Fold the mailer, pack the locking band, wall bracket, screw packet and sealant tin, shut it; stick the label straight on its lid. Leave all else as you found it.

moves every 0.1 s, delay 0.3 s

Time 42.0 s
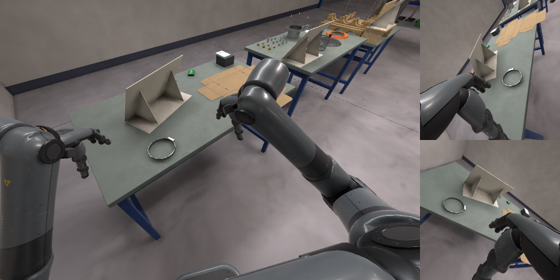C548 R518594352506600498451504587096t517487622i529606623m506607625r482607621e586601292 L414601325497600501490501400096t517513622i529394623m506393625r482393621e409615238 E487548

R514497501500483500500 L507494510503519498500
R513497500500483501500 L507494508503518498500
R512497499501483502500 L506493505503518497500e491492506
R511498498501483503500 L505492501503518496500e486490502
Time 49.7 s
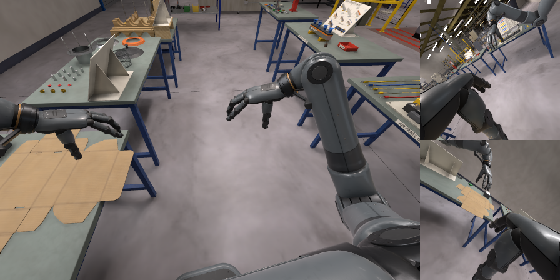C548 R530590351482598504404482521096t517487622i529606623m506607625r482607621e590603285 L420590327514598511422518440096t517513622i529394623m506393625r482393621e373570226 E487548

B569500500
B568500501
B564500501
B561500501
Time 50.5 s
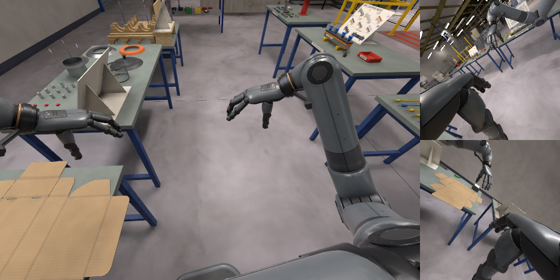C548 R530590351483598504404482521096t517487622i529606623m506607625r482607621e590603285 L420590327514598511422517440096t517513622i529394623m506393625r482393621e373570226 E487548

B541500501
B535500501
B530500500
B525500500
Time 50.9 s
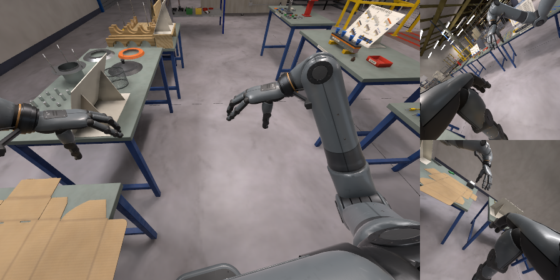C548 R530590351483598504404482521096t517487622i529606623m506607625r482607621e590603284 L420590327514598510422517440096t517513622i529394623m506393625r482393621e373570225 E487548

B519500500
B513500500
B507500500
B503500501
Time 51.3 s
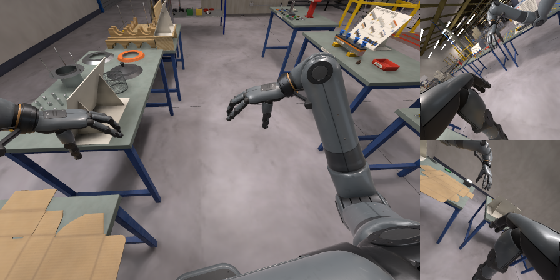C548 R530590351483598504404482521096t517487622i529606623m506607625r482607621e590603284 L420590327514598510422517440096t517513622i529394623m506393625r482393621e373570225 E487548

B501500505
B502500512
B503501521
B505501529
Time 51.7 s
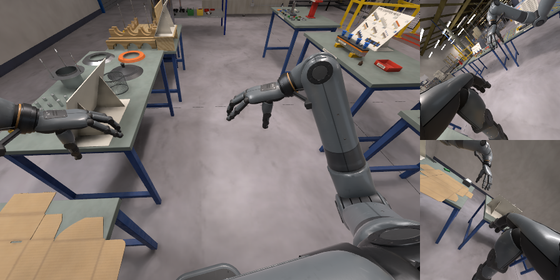C548 R530590351482598504404482521096t517487622i529606623m506607625r482607621e590603285 L420590327514598511422518440096t517513622i529394623m506393625r482393621e373570226 E487548

R498500501 B506501536
L499500499 B508501541
B509501547
B510501553
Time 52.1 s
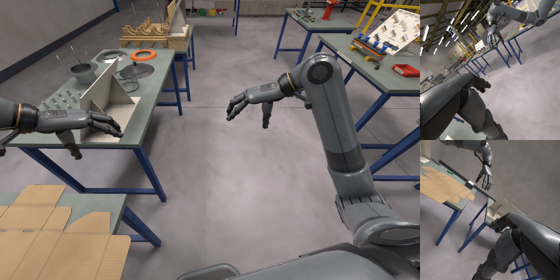C548 R530590351482598504404482521096t517487622i529606623m506607625r482607621e590603285 L420590327514598511422517440096t517513622i529394623m506393625r482393621e373570226 E487548

L499500500 B510501558
R499500500 B511501563
B513501568
B514501572
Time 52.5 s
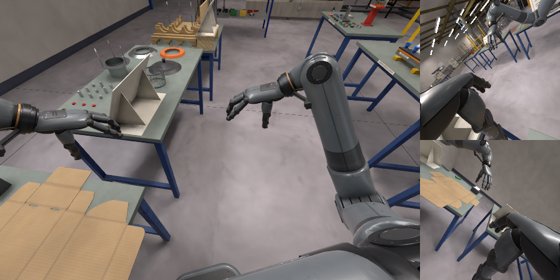C548 R530590352482598504404482521096t517487622i529606623m506607625r482607621e590603285 L420590326514598511422517440096t517513622i529394623m506393625r482393621e373570225 E487548

R499500500 B514501575
L499500500500499500500 B514502578
B514502580
B515502580
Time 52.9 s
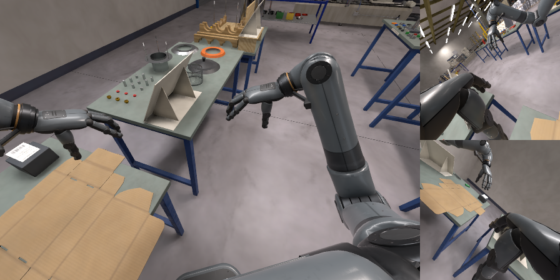C548 R530590351482598504404482521096t517487622i529606623m506607625r482607621e590603285 L420590326514598511422517440096t517513622i529394623m506393625r482393621e373570225 E487548

B515502580
B515502581
B515502581
L500500499 B514502579
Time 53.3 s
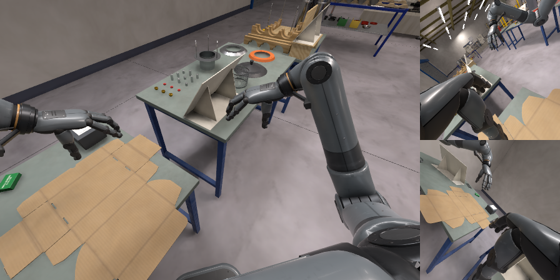C548 R529590351482598504404482521096t517487622i529606623m506607625r482607621e590603285 L419590326514598511423518439096t517513622i529394623m506393625r482393621e373569225 E487548

B514502579
B514502576
B513502573
B512502569
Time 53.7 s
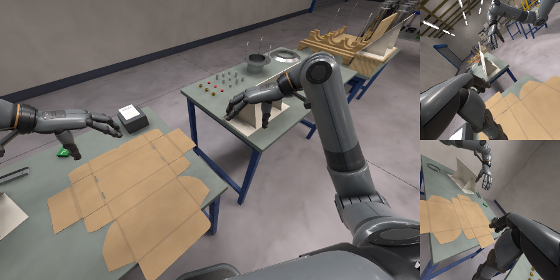C548 R529590351482598504404482521096t517487622i529606623m506607625r482607621e590603285 L420590326514598511422518439096t517513622i529394623m506393625r482393621e373569225 E487548

B512502565
B511502561
B510502556
B509501549
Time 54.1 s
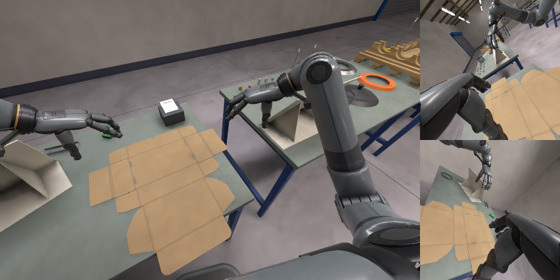C548 R529590351483598504404482521096t517487622i529606623m506607625r482607621e590603285 L420590326514598511422518439096t517513622i529394623m506393625r482393621e373569225 E487548

L501500500 B507501543
B506501537
R502500499 B505501532
B504501525
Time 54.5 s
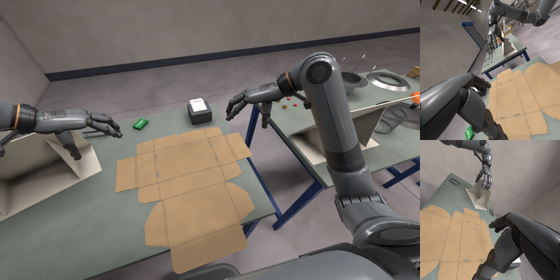C548 R530590351483598504404482521096t517487622i529606623m506607625r482607621e590603285 L420590326514598511423518439096t517513622i529394623m506393625r482393621e373569225 E487548

L501500500500501500500 B503501518
R501500500 B501501510
L501499501
hold
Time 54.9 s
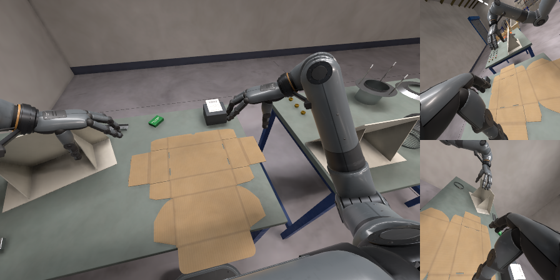C548 R530590351483598504404482521096t517487622i529606623m506607625r482607621e590603285 L420590327514598511422518440096t517513622i529394623m506393625r482393621e373570225 E487548

R501499499
hold
hold
hold
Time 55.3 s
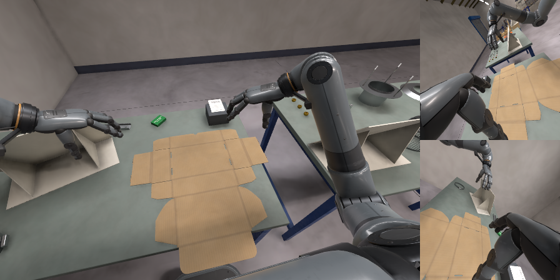C548 R530590351482598504404482521096t517487622i529606623m506607625r482607621e590603285 L420590327514598511422518440096t517513622i529394623m506393625r482393621e373570226 E487548

hold
hold
B500500500 E505501
E522507
E542513
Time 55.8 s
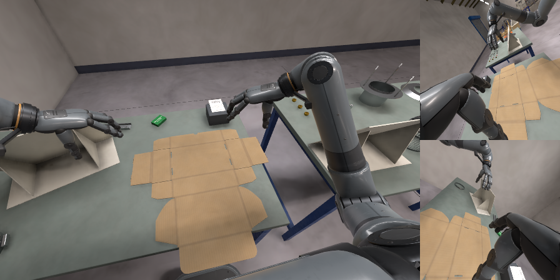C548 R530590351482598504404482521096t517487622i529606623m506607625r482607621e590603285 L420590327514598511422518440096t517513622i529394623m506393625r482393621e373570226 E487548

E552516
E541513
hold
hold
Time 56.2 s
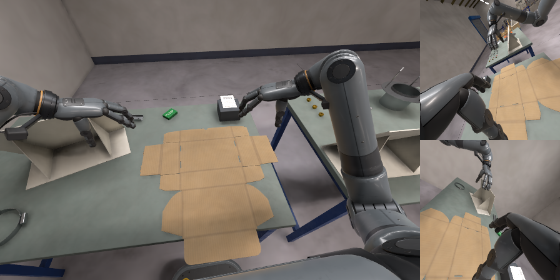C551 R546589347483598506408482534096t517487622i529606623m506607625r482607621e597602272 L434589337515598509414518451096t517513622i529394623m506393625r482393621e374569244 E495551

hold
hold
hold
hold
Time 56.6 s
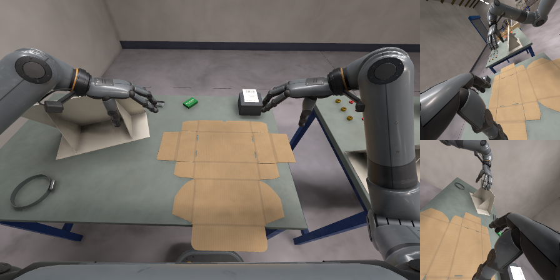C552 R556589343484598508411482541096t517487622i529606623m506607625r482607621e600602265 L443589343516598507411518458096t517513622i529394623m506393625r482393621e375568254 E500552

hold
Lm500504500
Lm500524498r501516502
Lm500550481r504543493
Li500501500m500555457r505562466
Lm500535457r503548449
Lm500513474
Lm500503492
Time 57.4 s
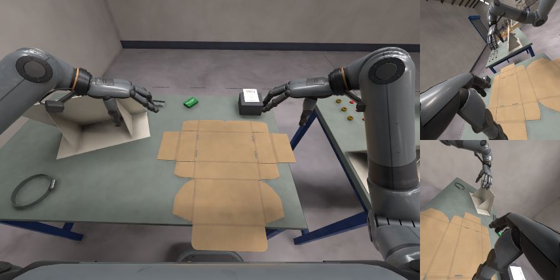C552 R556589343484598508411482541096t517487622i529606623m506607625r482607621e600602265 L443589343516598507411518458083t517513622i529394623m506432614r485425619e375568254 E500552

Lm500501495r500501493
Lr500500495
Rm500496500
Rm500476498r501485501 Lr500499498
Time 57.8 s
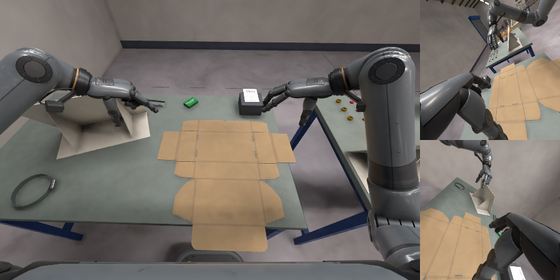C552 R556589343484598508411482541096t517487622i529606623m506607625r482607621e600602265 L443589343516598507411518458071t517513622i529395624m506456579r487460571e375568254 E500552

Rm500450481r504457493
Ri500499500m500445457r505438466
Rm500465457r503452449
Rm500487474r501478458
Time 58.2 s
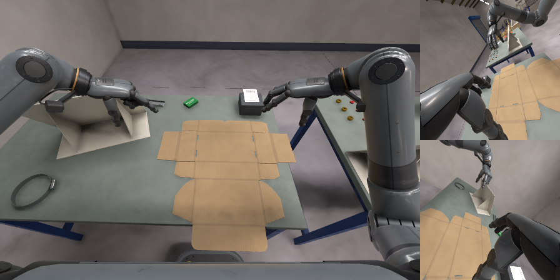C552 R556589343484598508411482541095t517487622i529606623m506591624r483598622e600602265 L443589343516598507411518458071t517513622i529395624m506456575r487460567e375568254 E500552

Rm500497492r500496480
Rm500499495r500499493
R500501499t500501500i499496501r500500496 L500501499t500498500i499504501
R502514491499497500500t500507502i499488502 L505514491499503500500t500493502i499512502
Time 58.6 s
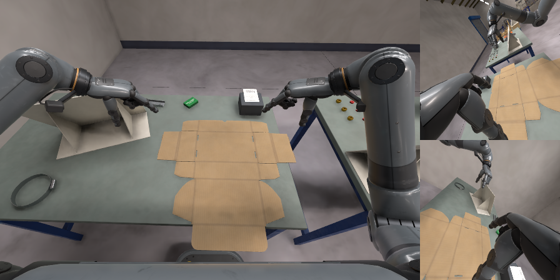C552 R556589343484598508411482541071t517487622i529605624m506545579r487540572e600602265 L443589343516598507411518458071t517513622i529395624m506456575r487460567e375568254 E500552

R505531480497494500500t500512502i499484499 L511531481497506500500t500488502i499516499
R506540474496493500500t500514501i499487496r500500499 L514540475496508500500t500486501i499513496
R507540472496493500500i499489490 L515540474496509500500i499511490
R507541472496493500500t500506500i499489486 L515541474496509500500i499511486
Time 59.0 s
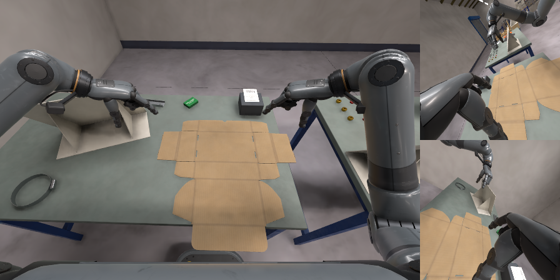C552 R556593340484598506409483539064t517490623i528597625m506544575r487540567e600604259 L445593340516599505410517461064t517509623i528403625m506456575r487460567e376571252 E500552

R506541473496492500500i499489489 L515540475496508500500t500497496i499511489
R506540473496492500500t500501496i500491494 L515540475496508500500t500493491i499509494
R506540473496493499500t500506491i500497498 L515540474496509500500t500489485i500503499
R506541473495493499500t500511484i500498499e495505475 L514540475496509501500t500490487i500502500
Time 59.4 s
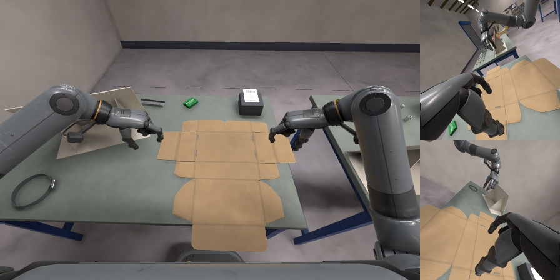C552 R559611328483599498406485529041t517504625i527579612m506544575r487540567e599609245 L451612329516599497405515472042t517497624i527421612m506456575r487460567e377577248 E500552

R506542474495492500500t500510486i500499500 L515541475496508501500t500491492i500501500
R505542475496493500500t500509492 L514541477497507500500t500499502i500505498m500500499r500500499
R505542475496493500500t500502502i500495499m500500499 L514542477497508500500t500500499i500501500r500501500
R506543475496493500500t500501500i500499500 L514543476497508500500t500497498i500503499r500500499
